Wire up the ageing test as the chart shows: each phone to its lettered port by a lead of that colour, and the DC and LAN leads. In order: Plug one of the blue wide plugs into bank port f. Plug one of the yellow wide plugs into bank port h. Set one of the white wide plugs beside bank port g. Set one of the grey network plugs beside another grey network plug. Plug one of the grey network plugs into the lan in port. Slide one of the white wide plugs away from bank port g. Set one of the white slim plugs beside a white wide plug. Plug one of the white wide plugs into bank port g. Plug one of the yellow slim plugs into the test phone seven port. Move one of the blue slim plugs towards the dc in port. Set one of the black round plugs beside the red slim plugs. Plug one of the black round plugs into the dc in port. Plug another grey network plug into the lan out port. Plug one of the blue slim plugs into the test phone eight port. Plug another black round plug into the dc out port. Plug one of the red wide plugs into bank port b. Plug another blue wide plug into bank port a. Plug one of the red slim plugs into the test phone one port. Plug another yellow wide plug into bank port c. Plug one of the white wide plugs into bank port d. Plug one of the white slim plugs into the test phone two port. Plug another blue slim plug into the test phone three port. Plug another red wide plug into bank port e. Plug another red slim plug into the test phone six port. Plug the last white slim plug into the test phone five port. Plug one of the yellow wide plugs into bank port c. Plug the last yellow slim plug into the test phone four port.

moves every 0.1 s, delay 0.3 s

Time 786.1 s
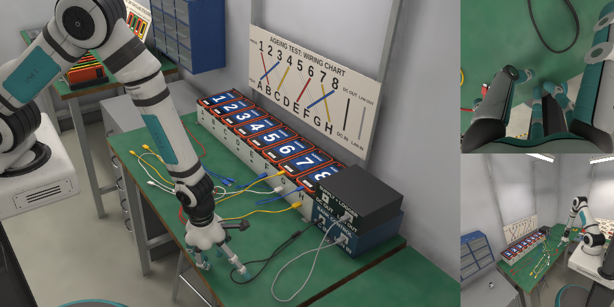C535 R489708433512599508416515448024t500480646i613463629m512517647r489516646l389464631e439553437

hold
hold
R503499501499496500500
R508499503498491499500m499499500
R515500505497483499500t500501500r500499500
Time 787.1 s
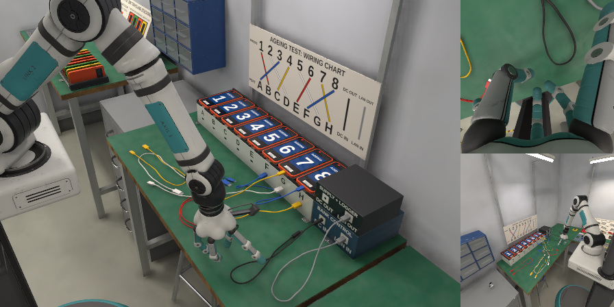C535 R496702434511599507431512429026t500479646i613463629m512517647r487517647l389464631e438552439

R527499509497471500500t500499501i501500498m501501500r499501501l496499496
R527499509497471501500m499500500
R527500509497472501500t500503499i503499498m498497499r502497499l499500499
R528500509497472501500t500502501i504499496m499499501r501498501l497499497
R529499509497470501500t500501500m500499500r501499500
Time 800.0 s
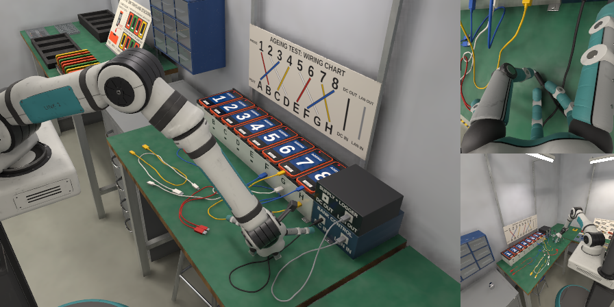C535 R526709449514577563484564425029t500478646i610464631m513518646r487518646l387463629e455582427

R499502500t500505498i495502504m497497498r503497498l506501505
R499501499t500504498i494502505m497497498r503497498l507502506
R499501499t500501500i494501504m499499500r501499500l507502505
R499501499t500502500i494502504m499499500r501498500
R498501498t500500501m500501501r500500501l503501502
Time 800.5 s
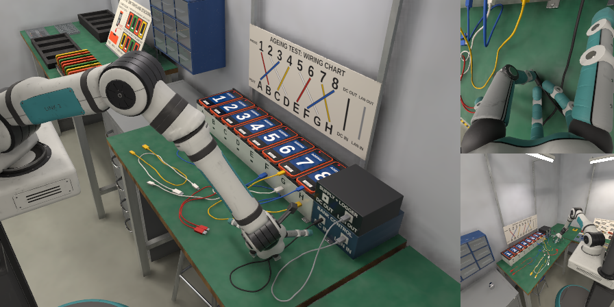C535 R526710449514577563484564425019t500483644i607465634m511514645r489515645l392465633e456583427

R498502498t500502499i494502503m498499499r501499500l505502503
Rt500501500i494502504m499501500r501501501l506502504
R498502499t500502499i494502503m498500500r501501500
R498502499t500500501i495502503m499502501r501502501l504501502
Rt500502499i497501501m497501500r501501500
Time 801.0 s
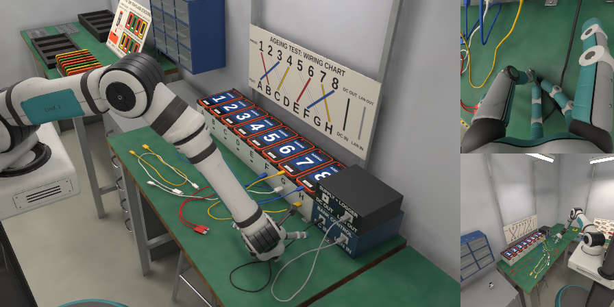C535 R526711448514577563484564425012t500485644i597469641m510510643r490510643l401468640e456584426

Ri497501501r502502501
Rt500502499m497501500r502501501l503501501
Ri498500501l503501502
Rt500501500l504501502
Rt500501500
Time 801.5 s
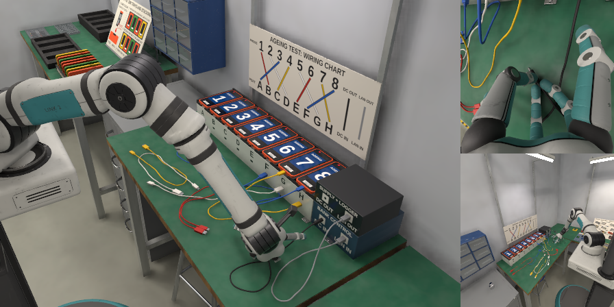C535 R526712448514577562484564425009t500487643i591471644m510508643r491508643l407470643e456584426

Rt500501500r502502500l501501500
Rt500501500m497501500l501500500
Rr502501500
Rt500501500
Rm496501500
hold
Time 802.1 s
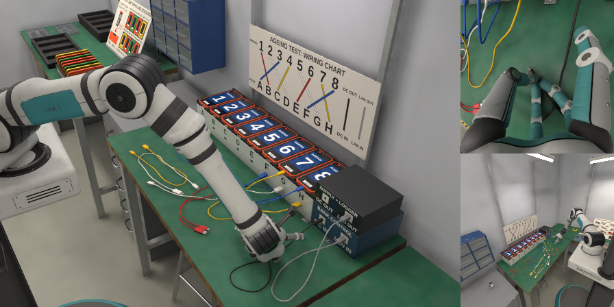C535 R526712448514577562484564425007t500489643i589471645m510507643r491508643l411471645e456584426

Rt500501500r503501500
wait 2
Rt500501500m496501500r503500500
hold
Rm496500500
Rt500501500m496500499
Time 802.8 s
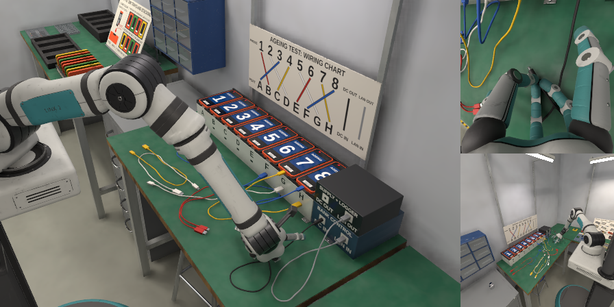C535 R526712448514577562484564425005t500490643i589471645m509507644r491507643l411471645e456584426

hold
R498497500r504500500
R498494500t500499501i501500499m497501500r503502501l498500499
R499491500i504499498r503501500l495499498
R499489501t500501500m496499499r503499499
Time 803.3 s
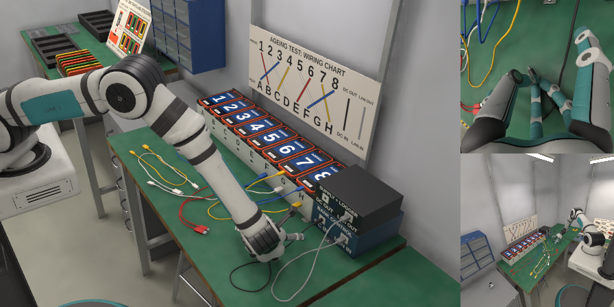C535 R526712448514577562484564425004t500492643i589471645m509506644r492507644l411471645e456584426

R499488501t500502499i502499499m495498498r504498498l498500499
R499488500i499500501l502501501
R499492500t500502499i498501501m495498498l503501501
Ri497501501
Ri498501501l502500501
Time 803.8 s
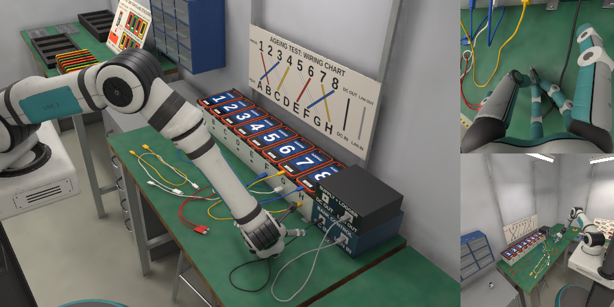C535 R526708448514577563484564425004t500492644i592470643m509507645r492508645l407470643e455581426

Rr505498498
hold
Ri499500500
hold
hold
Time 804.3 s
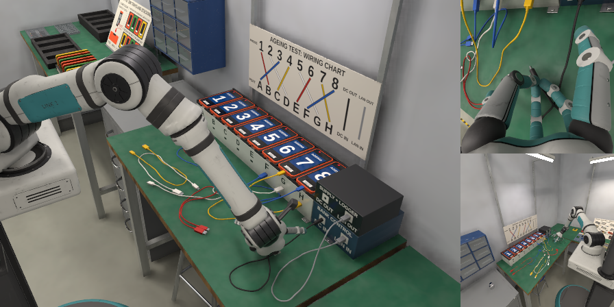C535 R526706448514577563484564425002t500494643i590471645m508506645r492507645l410471645e454580426

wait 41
R499495500500501500500
R500491500500502500500
R502486500500504500500
R503482501500506500500
R503478501500507500500
R505477501500509499500
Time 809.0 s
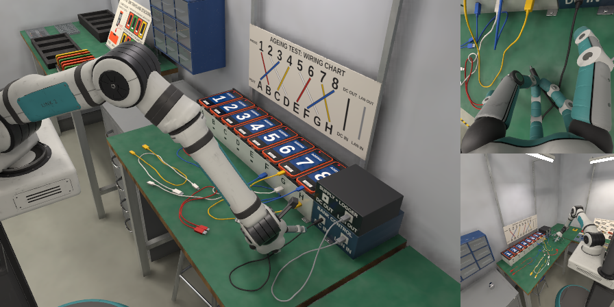C535 R527704447516577562482564426002t500494643i589471645m509506645r492507645l411471645e454578427

R507478502500511500500
R510480503500513500500
R513481504500515500500
R514481504500517500500
R515482504500518499500
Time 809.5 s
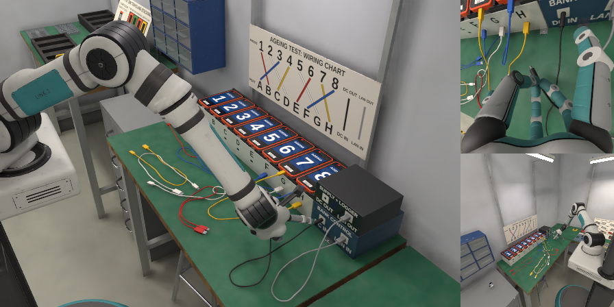C535 R530693448526577559469564430002t500494643i589471645m509506645r492507645l411471645e449569429

R515484505500517499500
R516487505501517499500
R517490506501517499500
R517492507501515499500
R517494507500514499500
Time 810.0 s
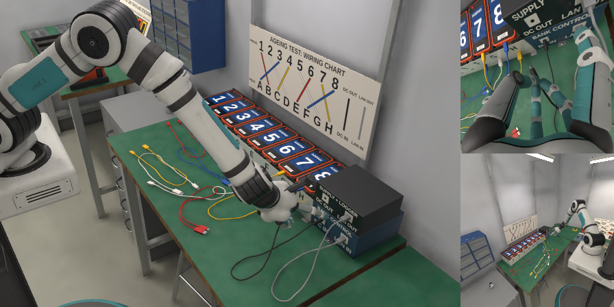C535 R539684450543576548449565443002t500494643i589471645m509506645r492507645l411471645e445562434

R515496507500511499500
R513497507500508500500
R509499505500504500500
R505499503500502499500
R501499502500501499500
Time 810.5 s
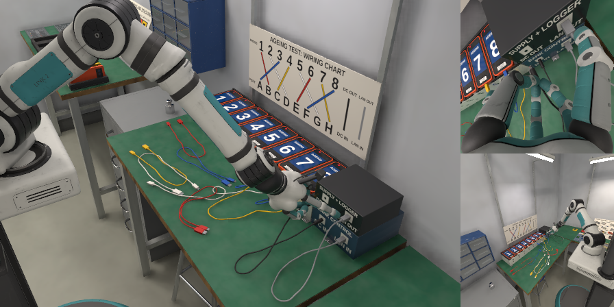C535 R549682453555575537438566458002t500494643i589471645m509506645r492507645l411471645e445560439

hold
hold
hold
R503500503
R507501505501501499500
R508501506
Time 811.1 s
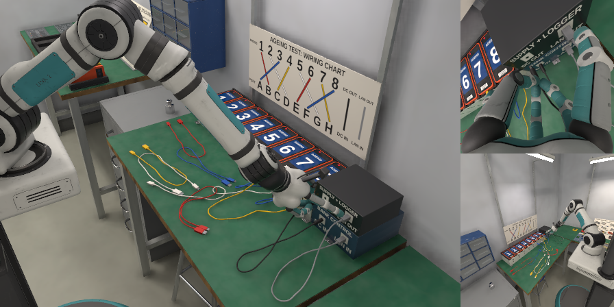C535 R552681455556575535436566460002t500494643i589471645m509506645r492507645l411471645e446561441

R507501505
R505501504
R503501503500500499500
R501500502
R501501502
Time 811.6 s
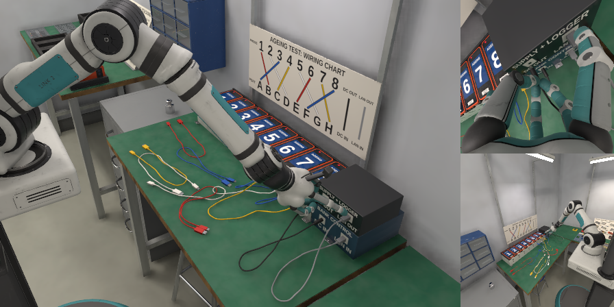C535 R555682457557574535437567461002t500494643i589471645m509506645r492507645l411471645e448563442

R502501503
R502501503
R502500503t500499501i501500500m496499499r503499499
R503498503t500498501i504499498m496499499r503499499l496499498
Ri506498497l494498497
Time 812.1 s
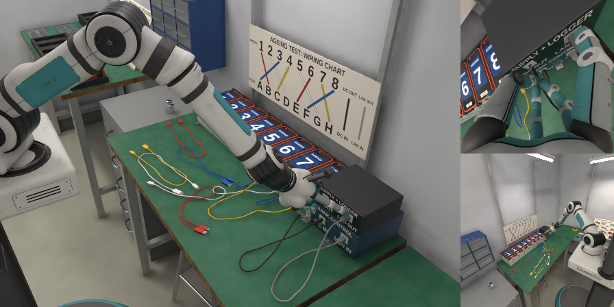C535 R556684458557574535437567461002t500494643i589471645m508507645r492507645l411471645e449565442

Ri506498497l494498497
Ri505499498l495499497
Ri503499498l497499498
R501498502
Ri501500499
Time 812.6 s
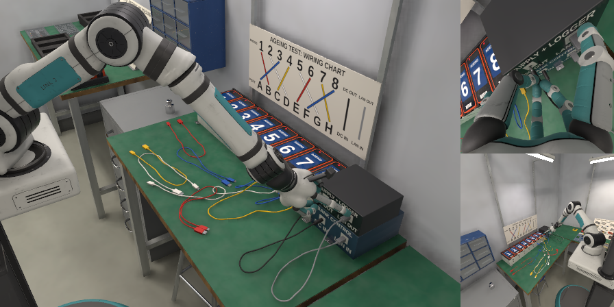C535 R557684458557574535437567461006t500492644i594469642m508510646r492510646l406469643e449565443

Rl499500499
Ri501500500
hold
hold
hold
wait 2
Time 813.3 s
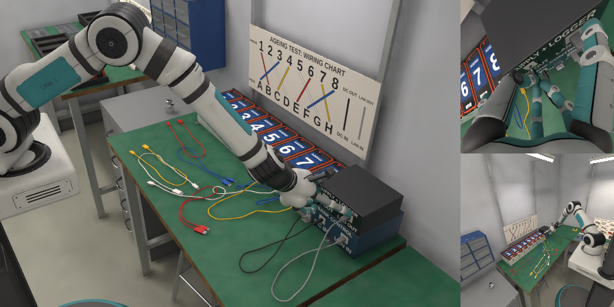C535 R556684458557574535437567461006t500492644i598468641m508510646r492510646l402468640e449565443

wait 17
R499498500
R497498499
R497497498
R497497498
R497497498
R498497498t500501500m497498498l500500501
Rt500502499i497501501r504498498l502501502
Ri495501503m496497498r504497498l505501503
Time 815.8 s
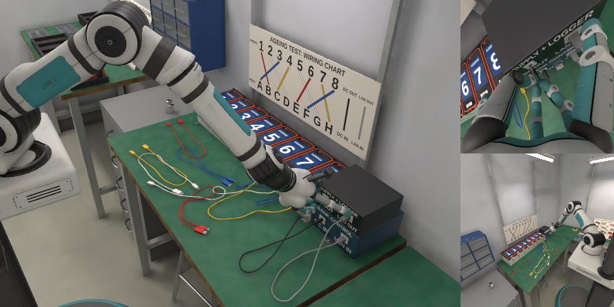C535 R556684458558574535437567461004t500492644i598468641m507508646r492508645l402468640e449564442

Ri494502503
Ri495501503m496498498r504498498l504501502
Ri496501502l504502502
Rl504502502
hold
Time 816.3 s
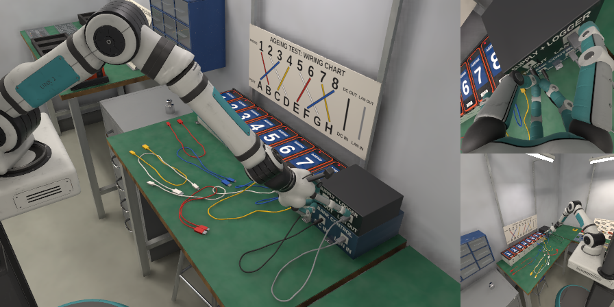C535 R556683457558574535437567461001t500493643i594470643m507506645r492506645l406469643e448564442

hold
Ri499501500
hold
hold
Rl501500500
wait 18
R499498500
R500498500
R501498500
R501499501
hold
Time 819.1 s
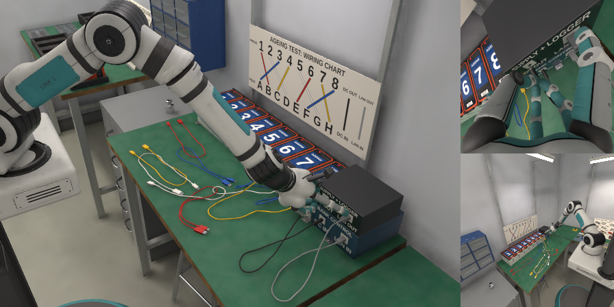C535 R556683457558574535437567461001t500493643i589471645m507506645r493506645l411471645e448564442

R500499501
hold
hold
hold
hold
hold
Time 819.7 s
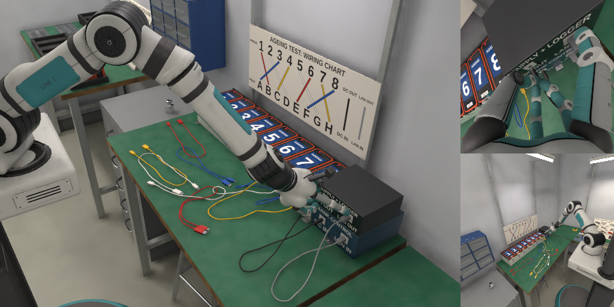C535 R556683457557574535437567461002t500493643i589471645m507506645r493507645l411471645e449564442

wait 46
R500498501502500498500
R500498501503500495500
R500499501504500493500
R500499501505499491500
R501499500505499492500
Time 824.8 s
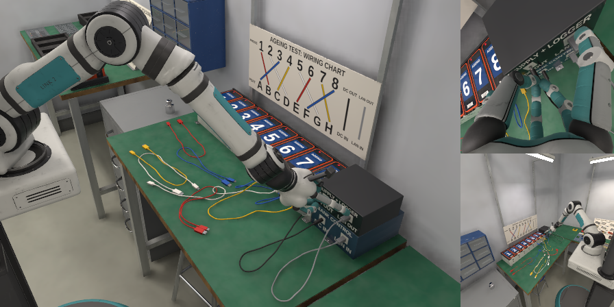C535 R556683457558573536438568462002t500493643i589471645m507507645r492507645l411471645e449564442

R501499500504500494500
R501498501502500496500t500499501i501499500m497498498r503499498l498499500
Ri504498498l495498498
Rt500499501i506498497l494498497
Ri506498497l495498497
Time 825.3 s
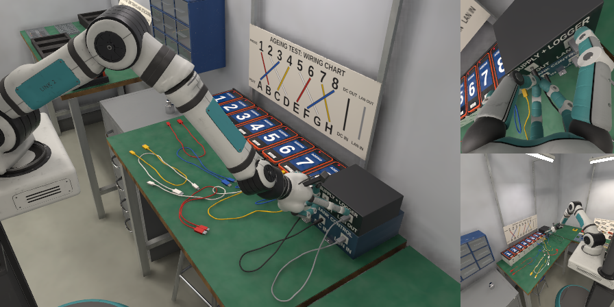C535 R557683457566563541446578467003t500494643i589471645m507508646r492508646l411471645e449566440

Rl496499498
Ri503499498l497499498
hold
hold
hold
